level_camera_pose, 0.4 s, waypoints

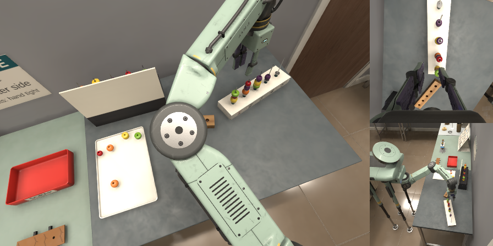R 148 448 441, 0 100 1, 55 1 -84, 34. Base. Camera 1486, -8 88 48, 100 10 0
R537612360500600501555501416034 B500500500

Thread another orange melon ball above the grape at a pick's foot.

R503616346500600500555500416034
